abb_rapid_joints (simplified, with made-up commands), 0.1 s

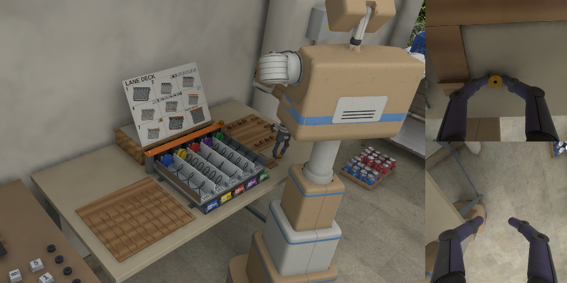R joints 48 10 38 47 -86 -112 141, 463 -406 183, 0 0 -100, 1 -100 0, 45, tips 0 -31 145, 0 31 146. L joints 60 -12 -120 57 -55 -13 -78, 295 36 9, 0 0 -100, 49 -87 0, 20, tips 0 17 145, 0 -19 146. Torso joints 718. Base. Camera -1148 823 1105, 80 -24 -55, -23 -97 9
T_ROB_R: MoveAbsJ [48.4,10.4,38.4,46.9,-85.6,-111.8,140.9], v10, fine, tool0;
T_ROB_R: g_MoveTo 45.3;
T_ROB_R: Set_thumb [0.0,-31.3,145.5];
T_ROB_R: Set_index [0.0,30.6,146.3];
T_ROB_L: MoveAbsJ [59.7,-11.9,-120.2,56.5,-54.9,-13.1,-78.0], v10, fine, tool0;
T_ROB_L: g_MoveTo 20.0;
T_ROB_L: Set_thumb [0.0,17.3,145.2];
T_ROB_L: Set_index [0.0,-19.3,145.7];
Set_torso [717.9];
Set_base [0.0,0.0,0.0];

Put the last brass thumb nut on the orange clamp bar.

T_ROB_R: Set_thumb [0.0,-31.1,145.4];
T_ROB_R: Set_index [0.0,30.5,146.3];
T_ROB_L: MoveAbsJ [61.2,-11.2,-119.1,59.6,-56.5,-13.8,-76.3], v150, fine, tool0;
T_ROB_L: g_MoveTo 4.3;
T_ROB_L: Set_thumb [0.0,-6.7,133.2];
T_ROB_L: Set_index [0.0,16.7,126.7];
Set_base [0.0,-0.1,0.0];
